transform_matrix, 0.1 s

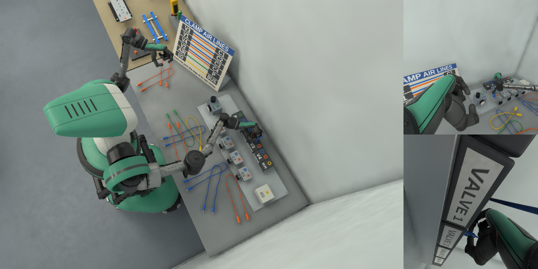R 716 -241 99, 14 -96 -24, 98 12 13, 1, tips 16 35 107, 21 55 109, 7 45 63, -10 43 55, -22 42 51. L 409 258 326, 9 -70 -71, -98 8 -20, 13, tips 17 -27 106, 17 -67 108, 7 -43 74, -10 -41 66, -22 -39 60. Base. Camera 222 -551 1425, 16 33 -93, 90 -43 0
right matrix: 0.101 0.984 0.145 0.716 0.251 0.115 -0.961 -0.241 -0.963 0.134 -0.235 0.099; gripper: 0.001; thumb: 0.016 0.035 0.107; index: 0.021 0.055 0.109; middle: 0.007 0.045 0.063; ring: -0.010 0.043 0.055; little: -0.022 0.042 0.051
left matrix: -0.202 -0.976 0.087 0.409 -0.709 0.084 -0.700 0.258 0.675 -0.203 -0.709 0.326; gripper: 0.013; thumb: 0.017 -0.027 0.106; index: 0.017 -0.067 0.108; middle: 0.007 -0.043 0.074; ring: -0.010 -0.041 0.066; little: -0.022 -0.039 0.060
base: 0.000 0.000 0.000

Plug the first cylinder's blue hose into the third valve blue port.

right matrix: 0.124 0.981 0.150 0.716 0.240 0.117 -0.964 -0.242 -0.963 0.155 -0.221 0.099; gripper: 0.000; thumb: 0.019 0.047 0.101; index: 0.021 0.044 0.102; middle: 0.007 0.045 0.062; ring: -0.010 0.044 0.056
